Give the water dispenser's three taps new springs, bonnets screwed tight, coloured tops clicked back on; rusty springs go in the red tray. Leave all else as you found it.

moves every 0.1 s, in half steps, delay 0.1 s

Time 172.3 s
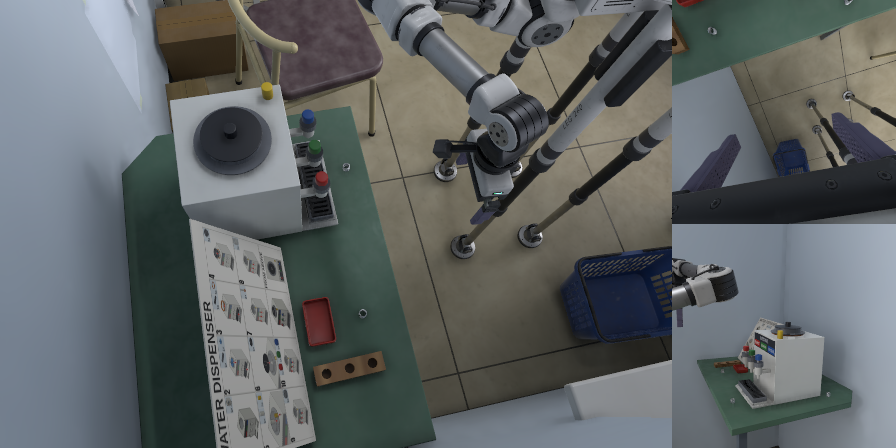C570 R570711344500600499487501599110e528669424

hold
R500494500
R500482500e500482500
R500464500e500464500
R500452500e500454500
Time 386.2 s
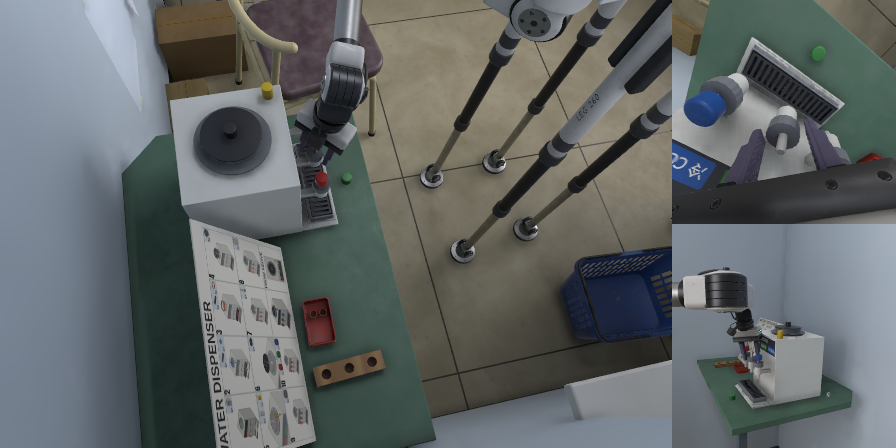C570 R497742378480598496592518465048e525673470

R500500500522402504500
R500500500522402504500
R500500500520408502500
R500500500512440501500
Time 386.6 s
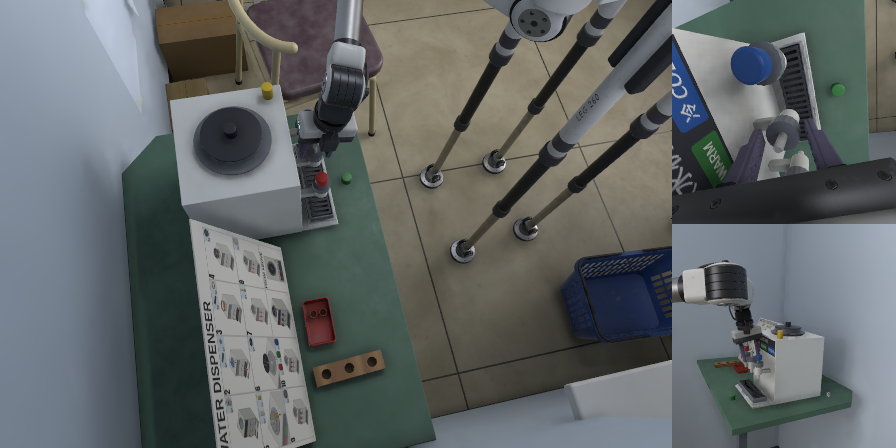C570 R497742378479598496594521528048e525670469

R500500500e500506500
hold
hold
R500480500500500500500
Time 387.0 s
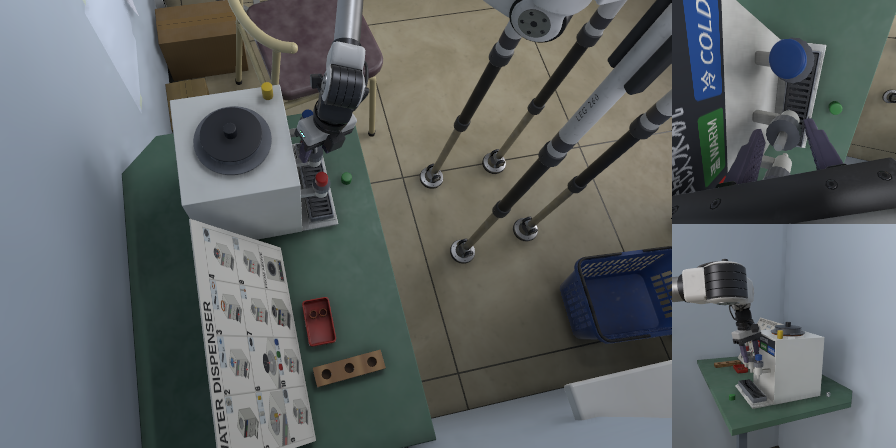C570 R497742378480598496583520552048e525670469

R502458500
R506438503
R516428504500498500492
R538436506504488498500
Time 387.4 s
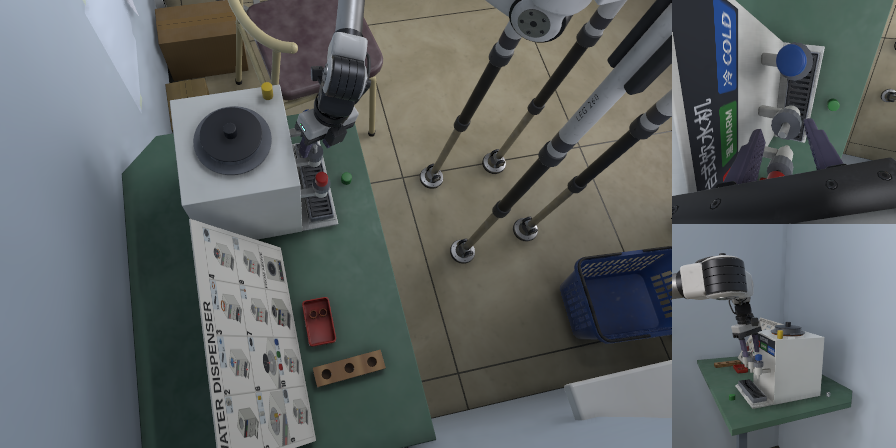C570 R498732379479598496583520553048e527664471

R557454511508478499500
R557486511510474499500
R545518509510476499500
R530550505510476499500
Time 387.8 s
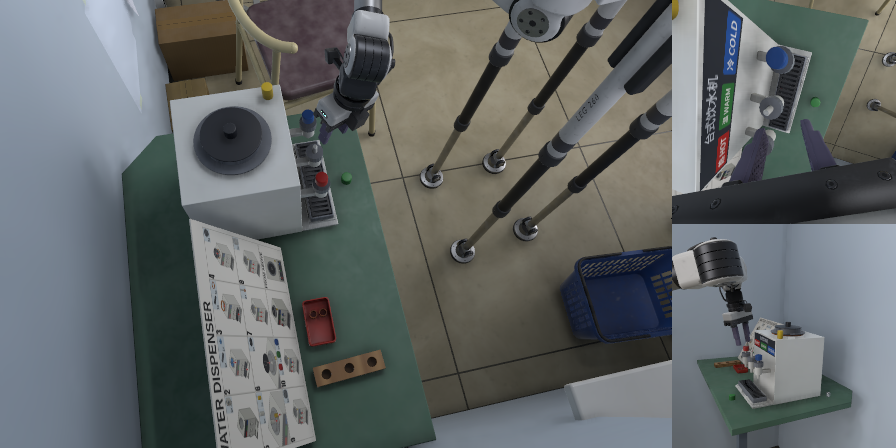C570 R508724380480598498575517564040e529659472

R518574504508474499500
R514590504510470497500
R516598504510468497500
R516602502512468499500
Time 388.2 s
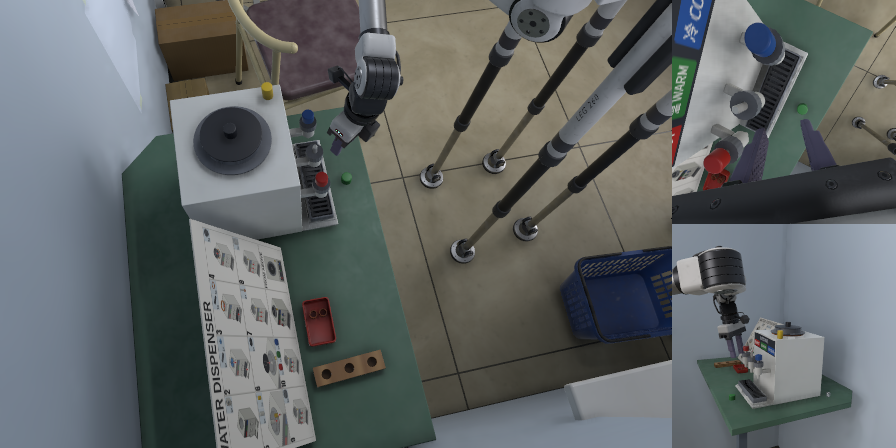C570 R513741382481598502559510580040e525666469

R514600502510470501500
R514596504510470499500e484548478
R514588504510472499500
R510568503508478499500
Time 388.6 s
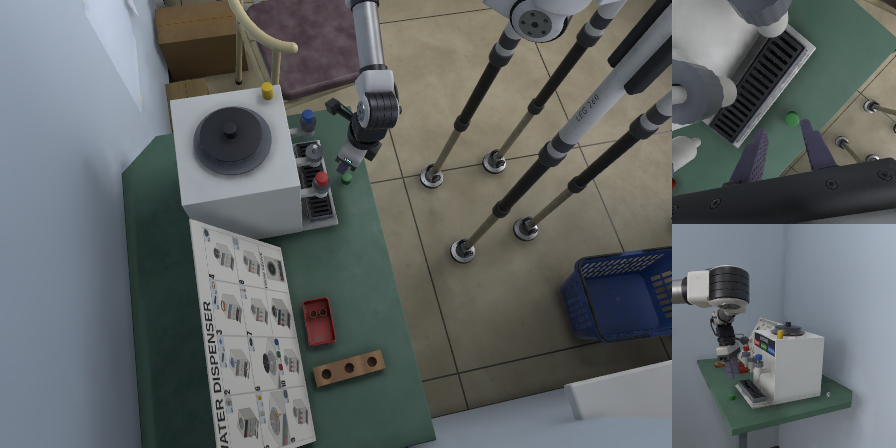C570 R516760382481598505542504591040e523673466

R506546501504486500500
R504524500502494500500
hold
hold
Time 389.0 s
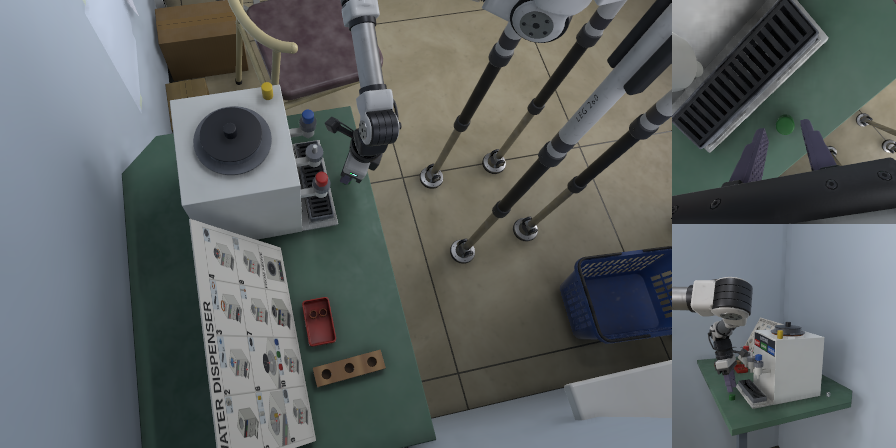C570 R517771382480598507531500595040e521679462

hold
R500516500
R500534500
R500542500
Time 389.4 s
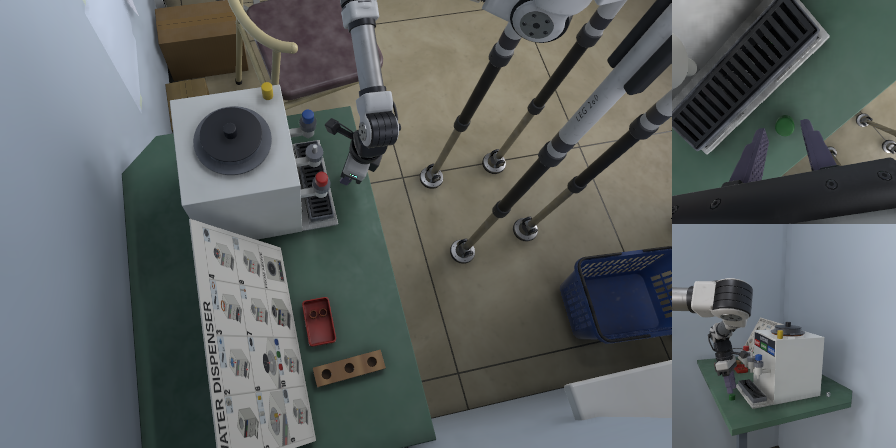C570 R517773383480598507531500595040e521679462

R500538498
R500526500
R502512500
R500504500
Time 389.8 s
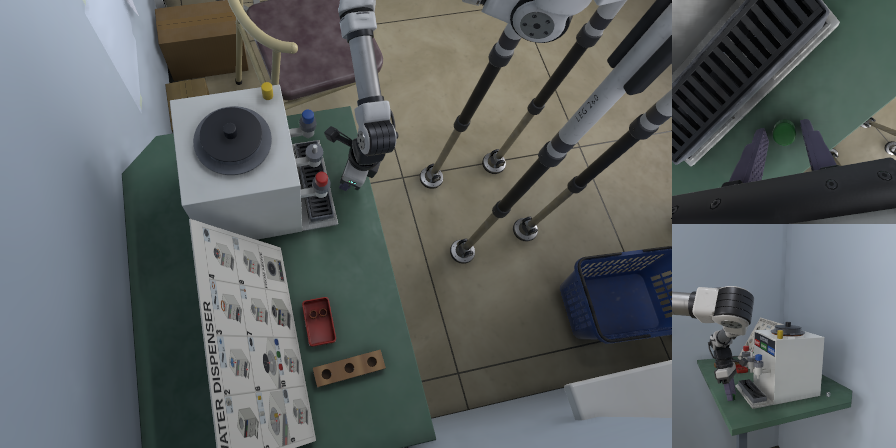C570 R517780382480598507531500595040e520684460

hold
R500500500500500500474
hold
hold
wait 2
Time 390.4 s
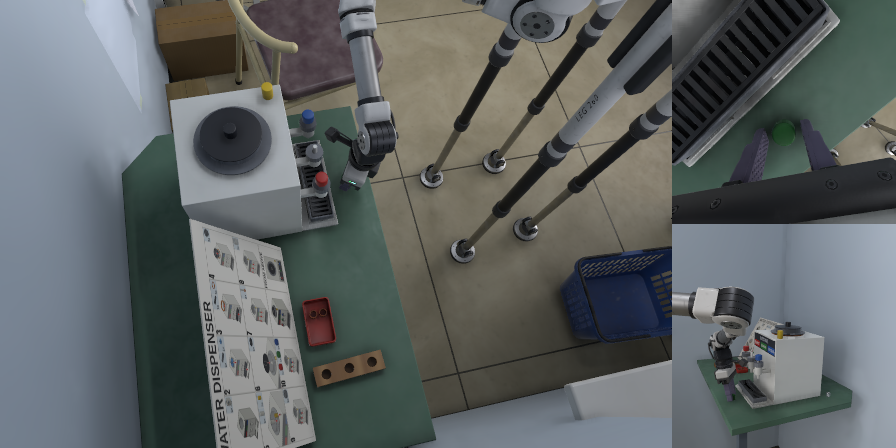C570 R517780382480598507531500595026e520684460

hold
hold
hold
R500478500
R500452500
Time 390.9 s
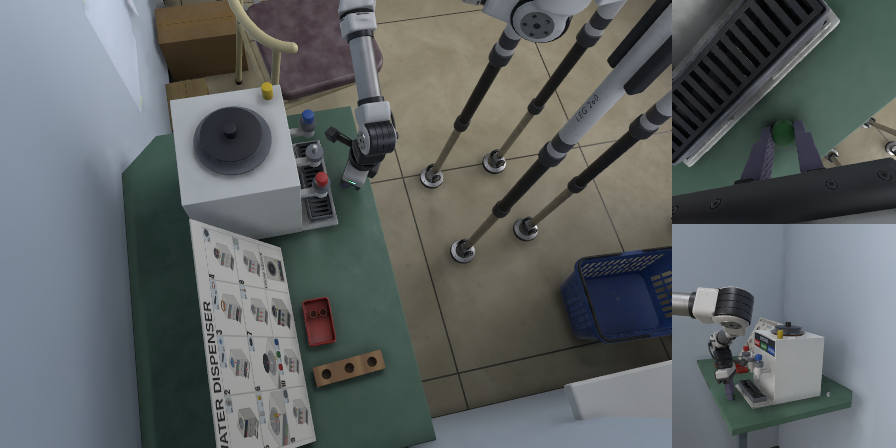C570 R517779382480598507531500595024e520683461

R498426500500498500500
R494408499500494500500e510446517
R492398497500482500500e515440524
R490396499500474500500
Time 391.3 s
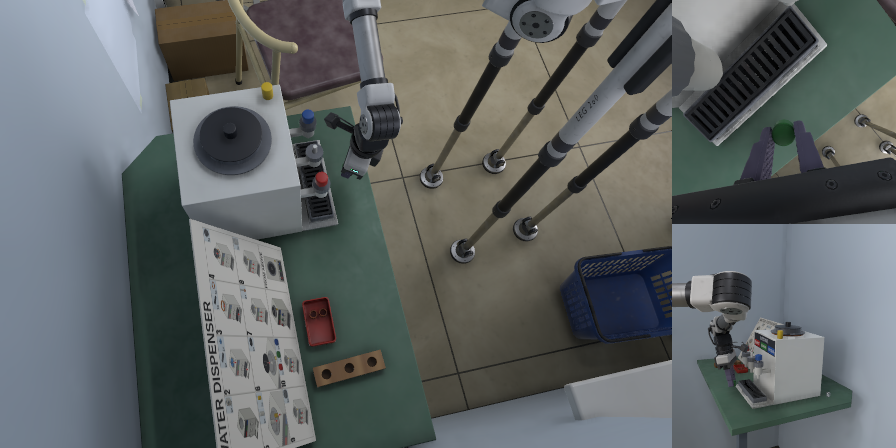C570 R517763382480598506528500596024e521675463

R490392497500470500500
R488392497500468500500
R480402496502466498500
R468416494502466498500
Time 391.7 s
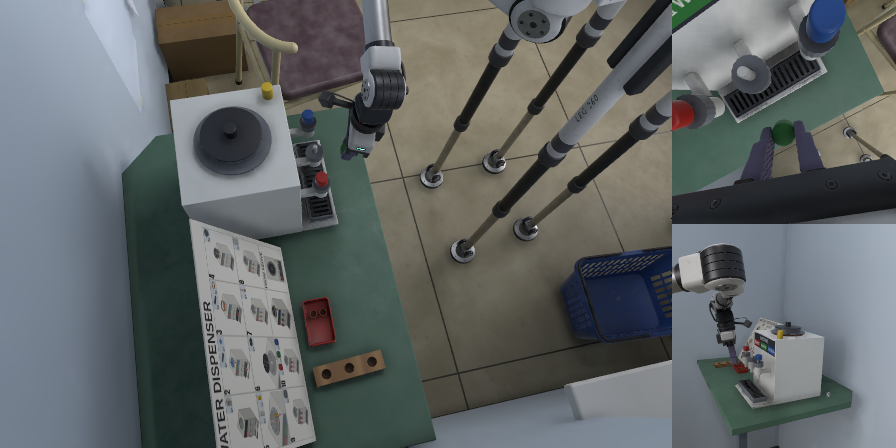C570 R514738381479598500502500600024e528659469

R447434490500470500500
R429450488500474500500
R431472488500480500500
R449490490500486500500
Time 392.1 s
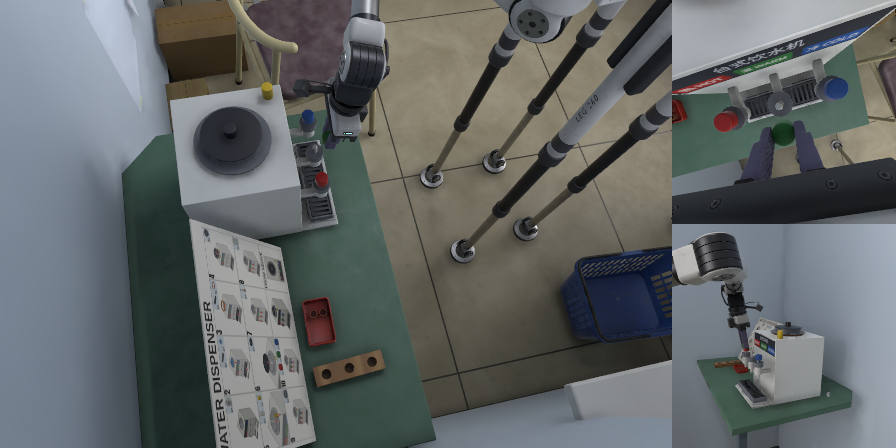C570 R503727379480598497484500599024e529656470

R472498495
hold
hold
R500500500500498500500
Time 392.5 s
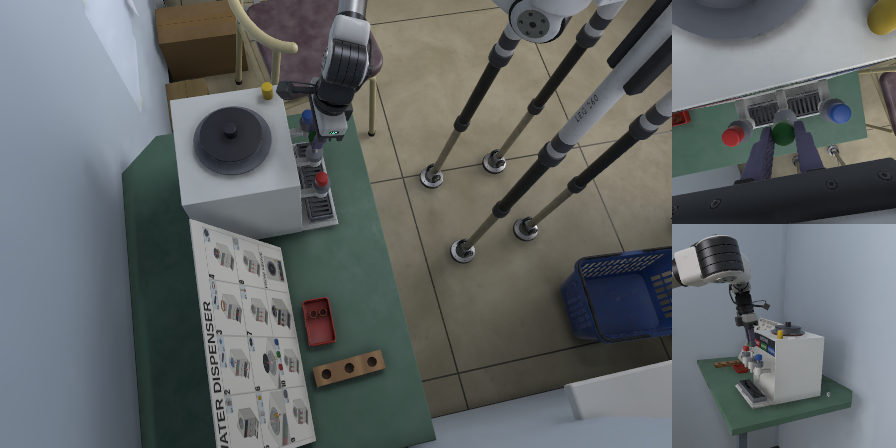C570 R498727378480598496480500598024e528657469

hold
hold
R500510500
R500522500
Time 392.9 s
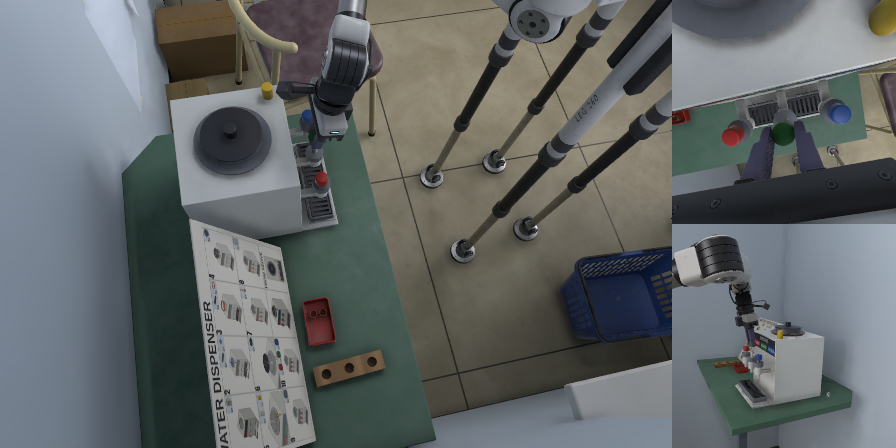C570 R497727378480598496479500598024e528657469

R500528500
R500528500
R500526500
R500526500
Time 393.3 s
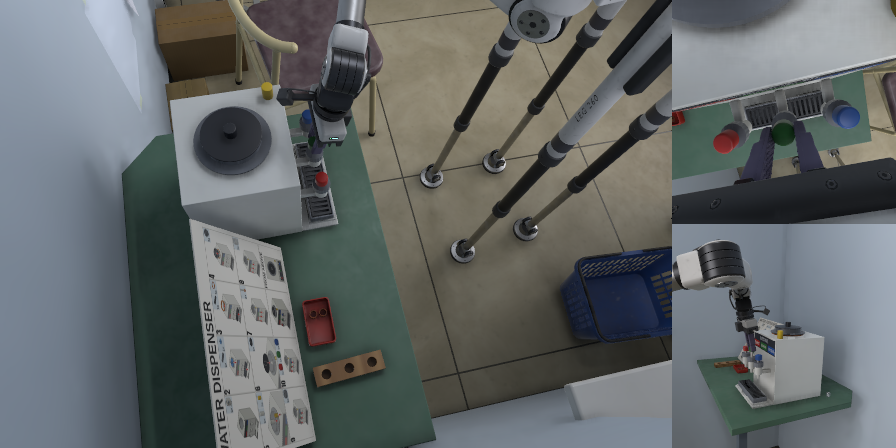C570 R497732378480598496479500598024e527659469

R500520500
R500516500
R500516500
R500520500
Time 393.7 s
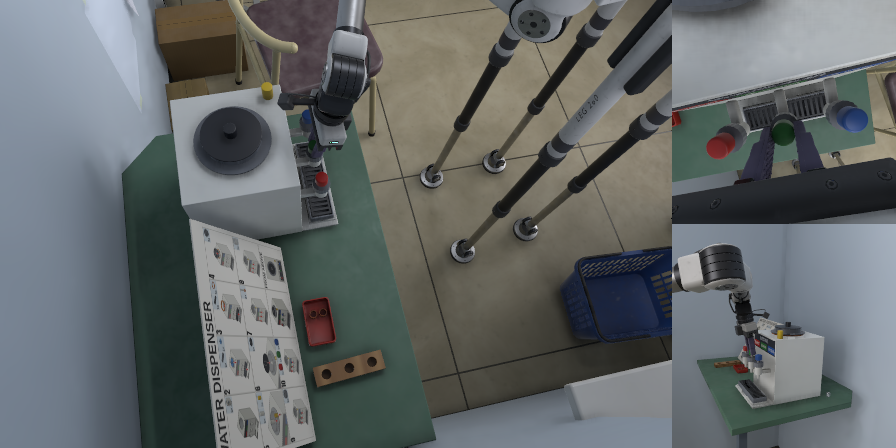C570 R497735378479598496479500598024e526661469

R500522502
R500522502
hold
R498522500500502498500
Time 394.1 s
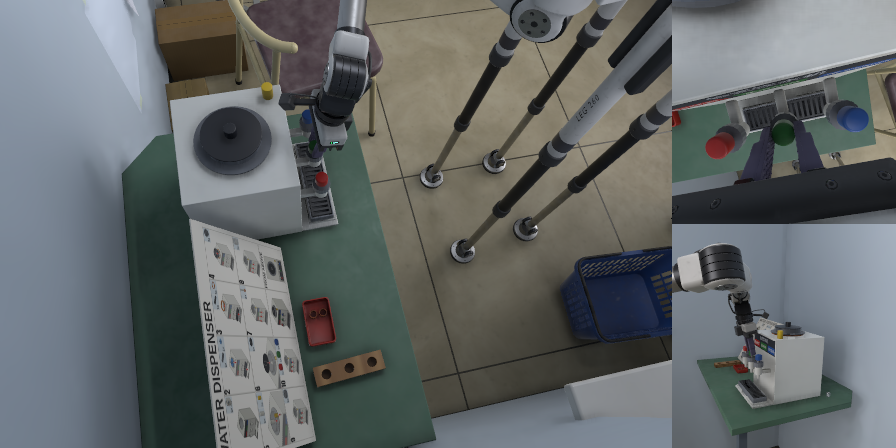C570 R498735378479598496479500598024e526661469

R498514500
R500506500
R500498500
R500492500
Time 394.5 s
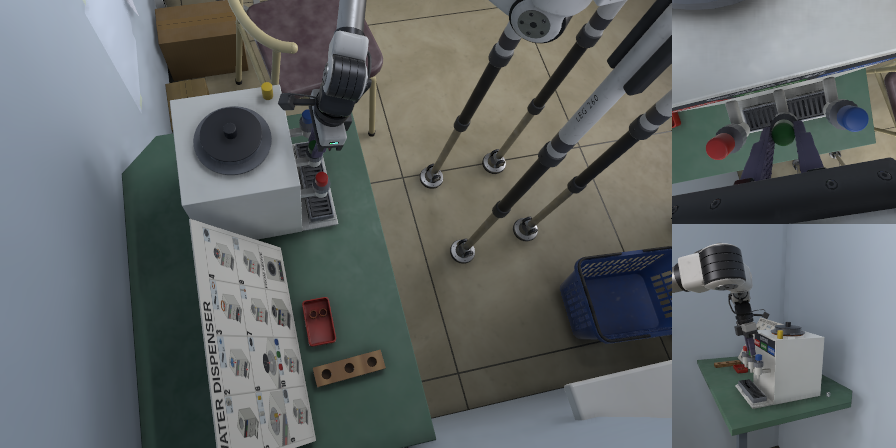C570 R498735378479598496480500598024e526661469

R500490500
hold
hold
R500500500
R500504500500500500515
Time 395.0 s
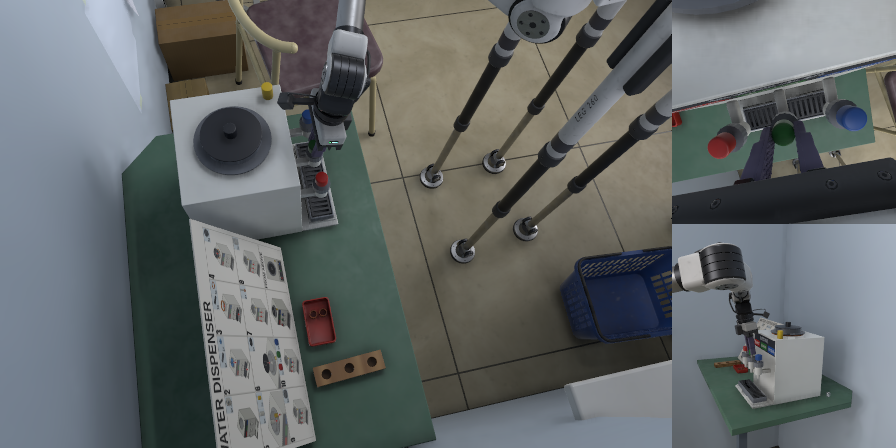C570 R497735378480598496480500598024e527661469

hold
hold
hold
hold
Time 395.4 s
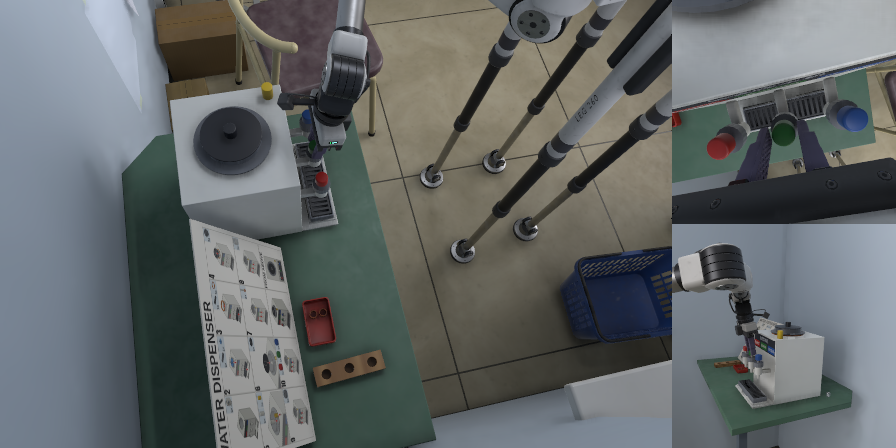C570 R497735378480598496480500598038e526661469

hold
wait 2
R500486502
R500470502
R499462506
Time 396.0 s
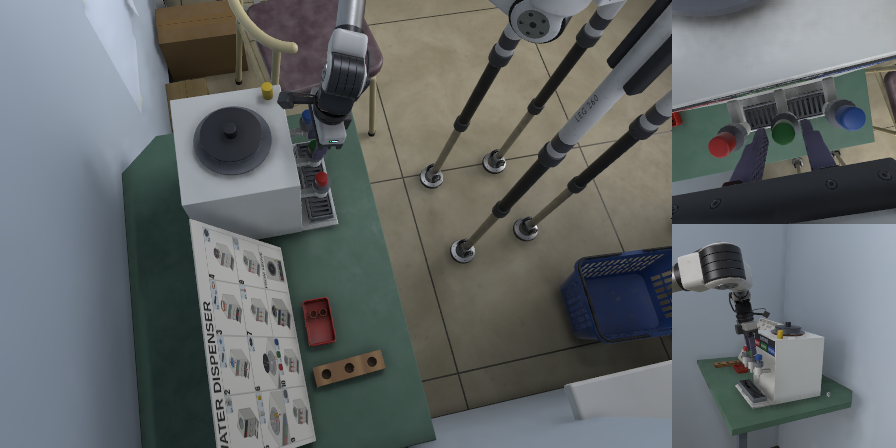C570 R497732379480598496480500598039e527659469

R497468512
R493482527
R491494545
R489500561
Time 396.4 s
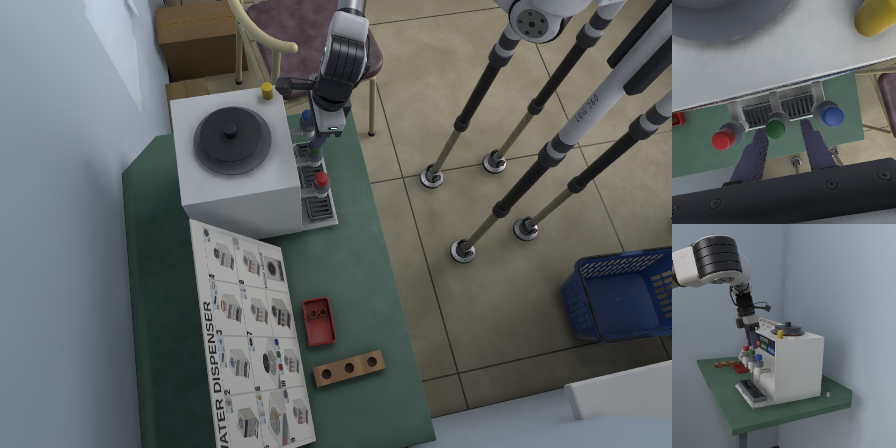C570 R496728384480598496480500598039e530657474

R488500567
R489500557
R491500539
R496500520
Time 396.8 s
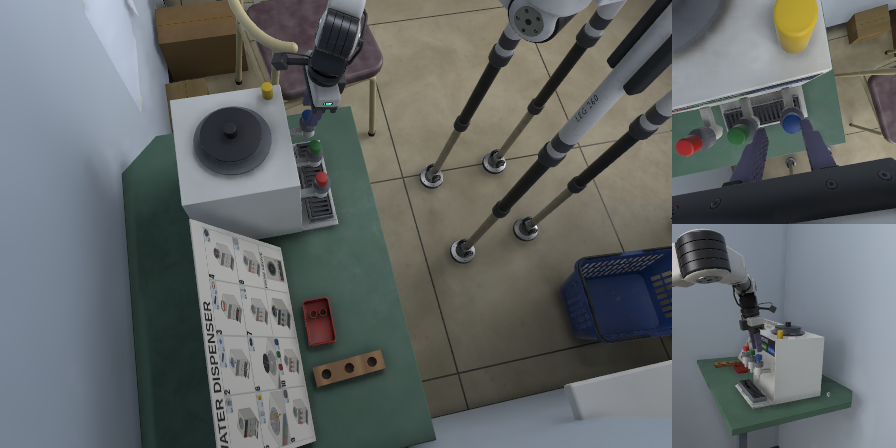C570 R494728396480598496480500598039e537658483

hold
hold
hold
R498514500
R496528500
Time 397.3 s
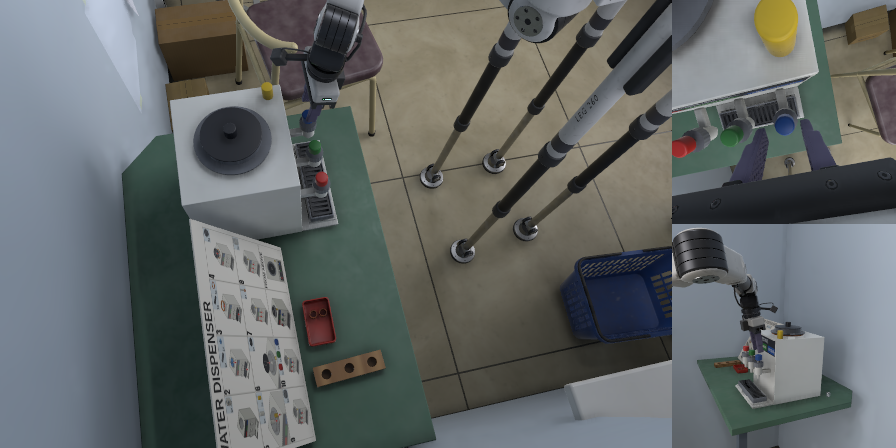C570 R494728397480598496480500598039e537658484

R496536500
R498534500
R500522500
R500512500
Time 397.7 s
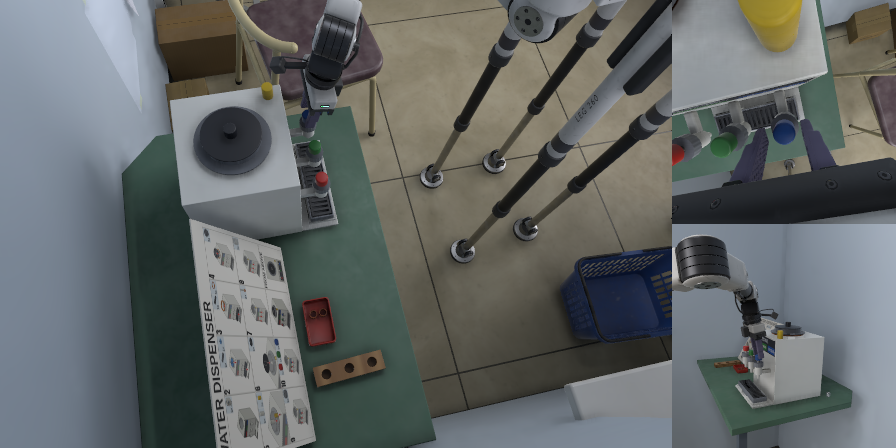C570 R493734397480598496480500598039e536661483

R500504500
hold
R500500500500500500475
hold
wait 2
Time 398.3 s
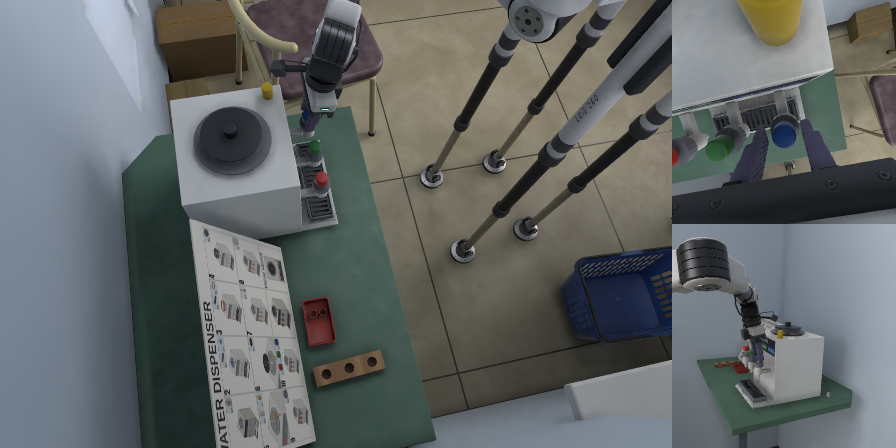C570 R493736397480598496480500598039e535662483

hold
hold
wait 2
R502494500
R502490500
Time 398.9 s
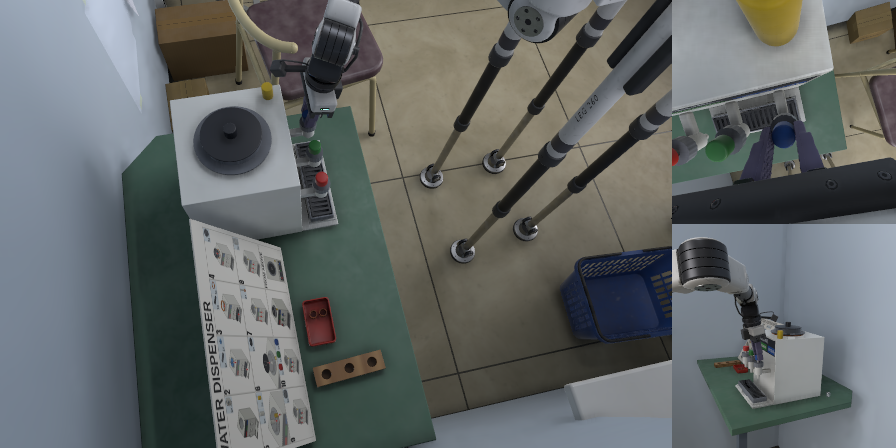C570 R493736397480598496480500598025e536661483

R500484500
R500480500
R500486500
hold
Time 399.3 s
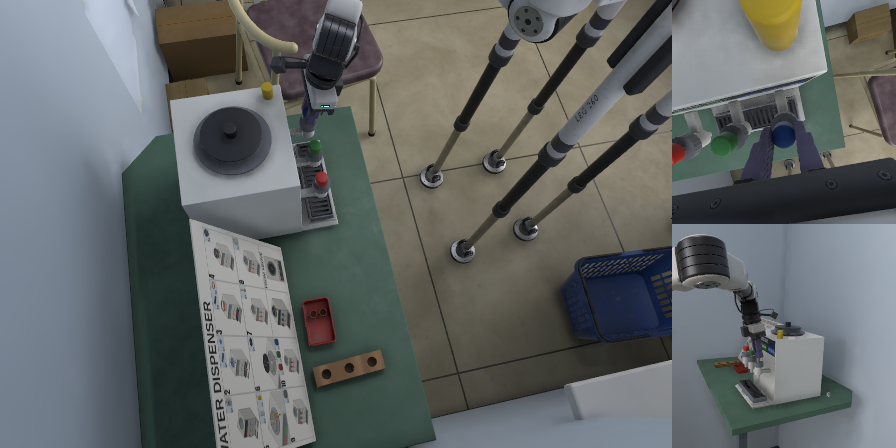C570 R493733397480598496480500598025e536660483

hold
hold
R508488499
R522478499
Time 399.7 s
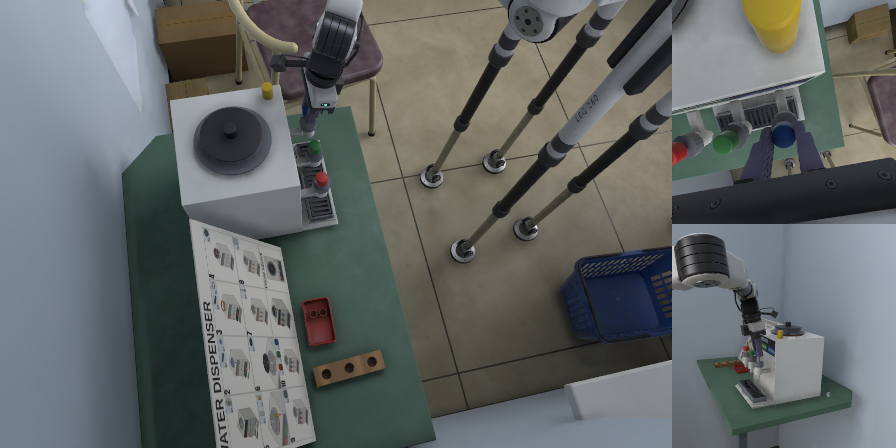C570 R494731397480598496480500598025e536659484

R549484498e511492513
R569504494
R566534485
R553560478
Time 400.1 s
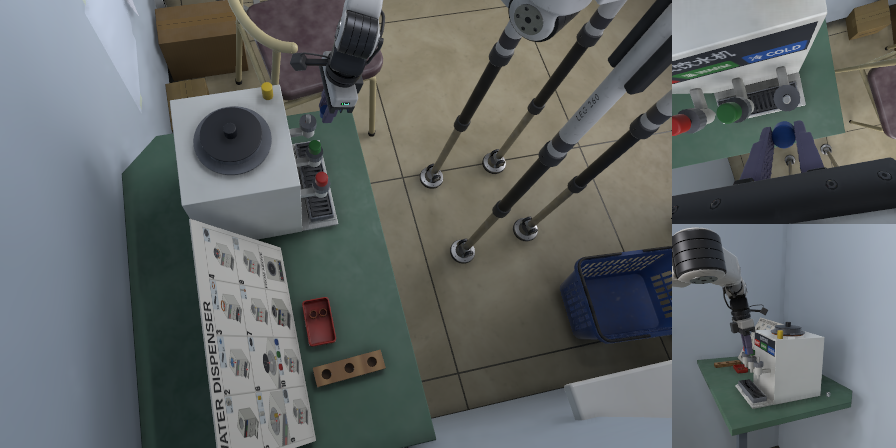C570 R504731396479598496480500598025e538658485

R537584472
R528596469
R522602468
R522602468
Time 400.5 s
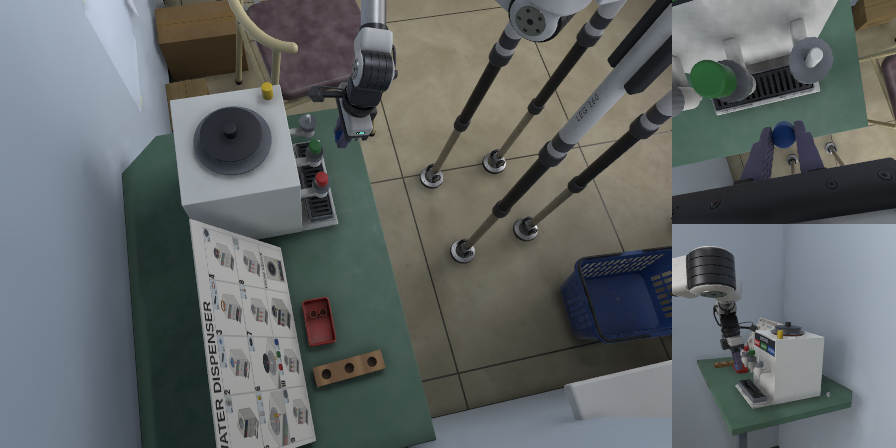C570 R512749390480598496480500598025e532665480

R522598470e470568466
R519590472
R512576479
R510562487
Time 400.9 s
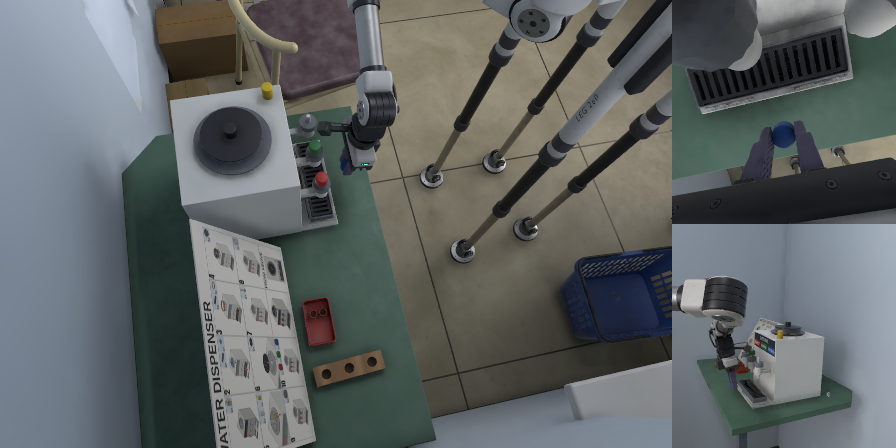C570 R516771383480598496480500598025e524681470

R505552494
R502544498
R500530500
R500514500500500500511
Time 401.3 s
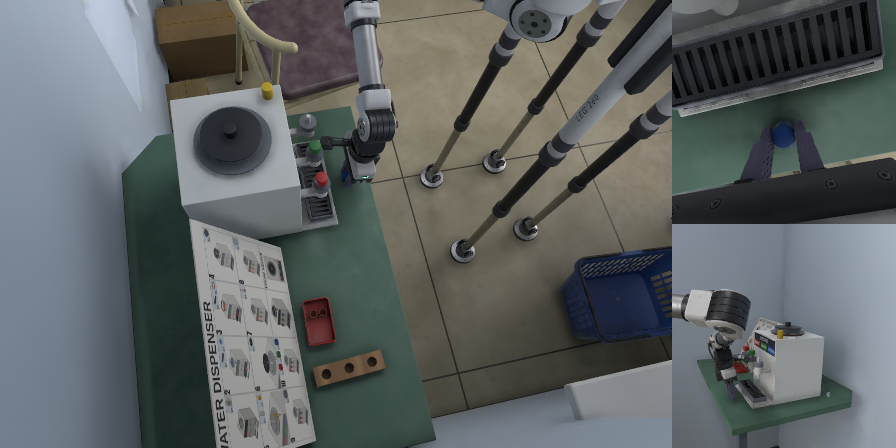C570 R517780383480598496480500598025e523687468

hold
hold
hold
hold
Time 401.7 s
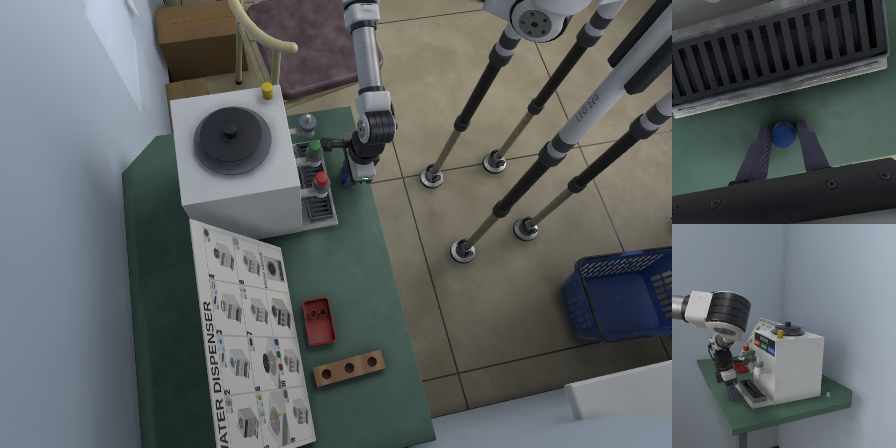C570 R517781383480598496480500598036e523687468

hold
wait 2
R500480500
R500456500
R496430504
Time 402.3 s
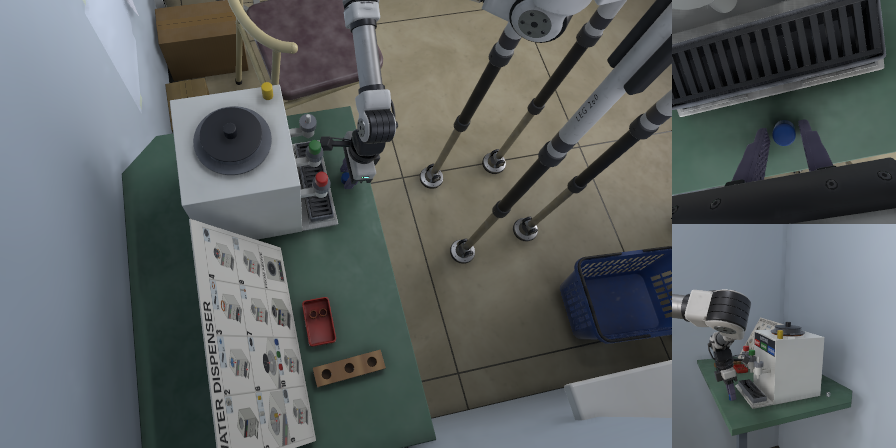C570 R517776383480598496480500598036e523684469

R491412511500500500512e515450530
R484400520e523442541
R476400530500500500500e529434542
R470402535e535432544
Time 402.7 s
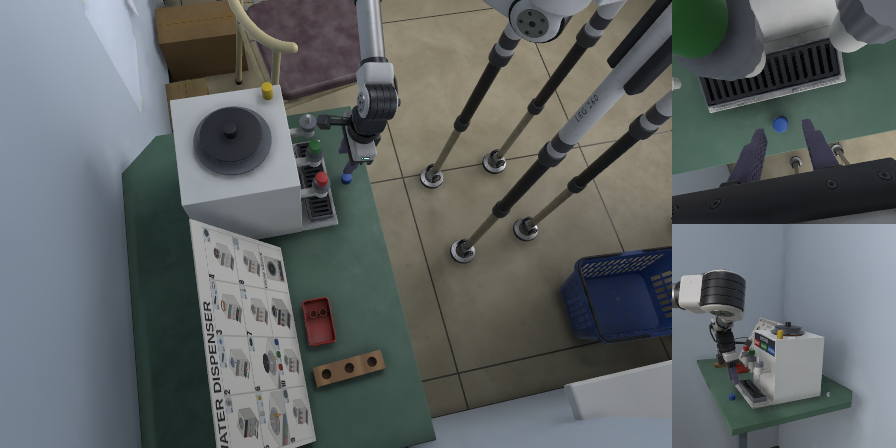C570 R514756386480598496480500598048e528672476

R467404539e539442545
R465404540e542448541
R461408538
R448424530
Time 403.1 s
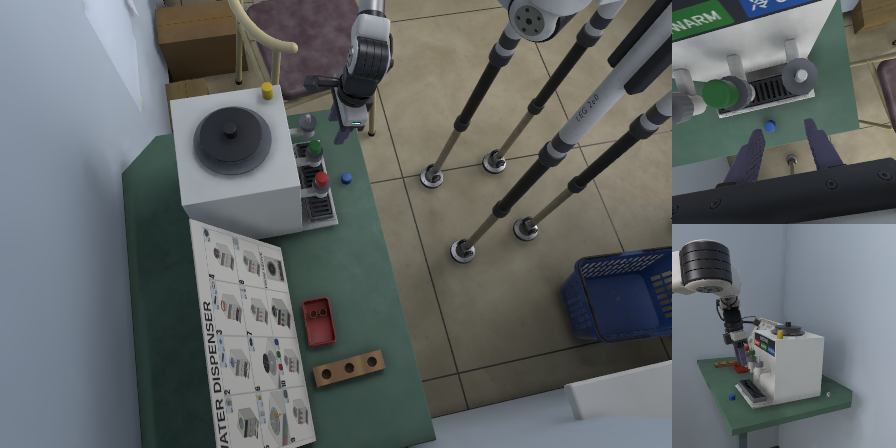C570 R507736395479598496480500598048e537660484

R435444519
R437468509
R452488500
R474498497
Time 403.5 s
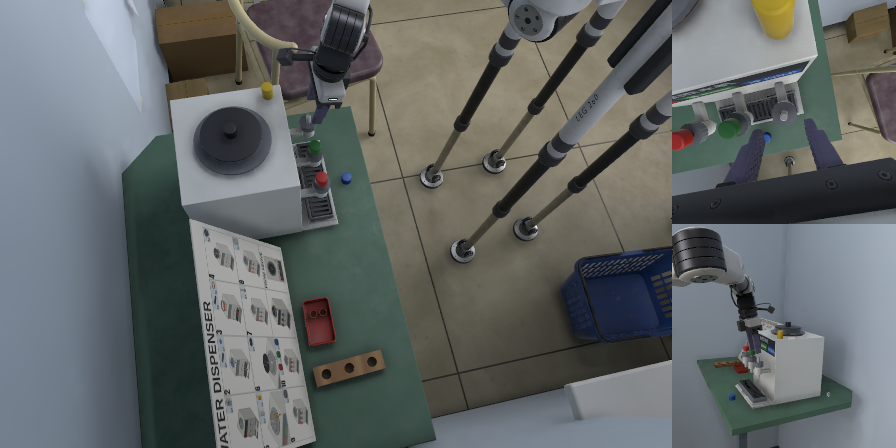C570 R495728397480598496480500598048e538658485

R490500499
hold
hold
R500516500
R500534500
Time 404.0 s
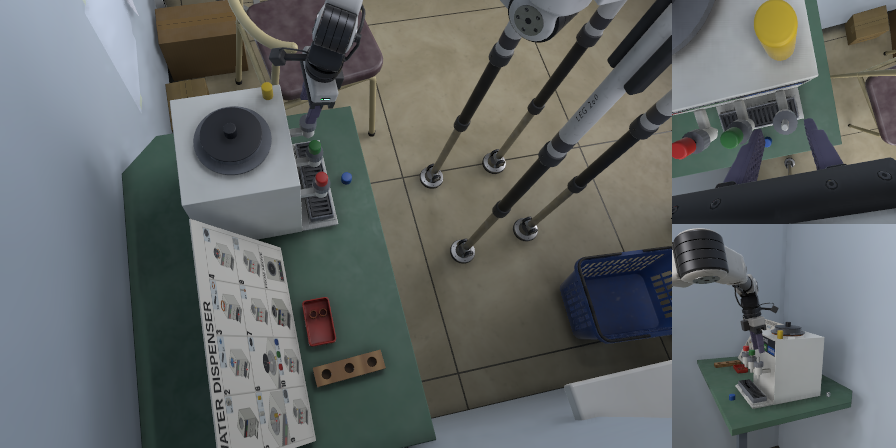C570 R493728397480598496480500598048e537658484

R500544498
R500544498
R500544500
R500538500
